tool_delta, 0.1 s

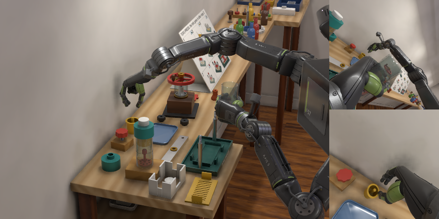R -128 857 1871, -6 100 2, -94 -6 33, 26, tips 15 26 124, 24 67 126, 6 67 125, -10 40 66, -22 39 60. L 211 759 1710, 17 -4 98, 99 5 -17, 10, tips 14 -25 122, 17 -55 122, 5 -45 120, -13 -48 120, -29 -62 109. Base. Camera 978, 0 43 90, 100 1 0

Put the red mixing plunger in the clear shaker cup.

R500501503500500500500t500500500i500500500m500500500r500500499l500500499 L501500501500500501490t500466489i502517494m499500500r500502499l501503500 B500500500
